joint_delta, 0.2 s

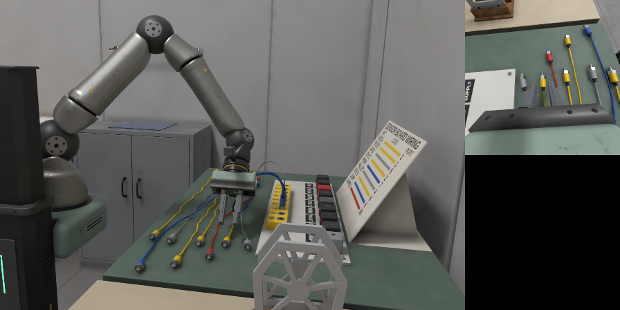R joints 55 38 -24 112 -33 49 -51, 26 -460 55, -64 0 -77, 0 100 0, 24. Torso joints 519. Base. Camera -896 -620 413, 97 16 -21, 17 -98 3

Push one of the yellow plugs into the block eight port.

R468550473495466509551500
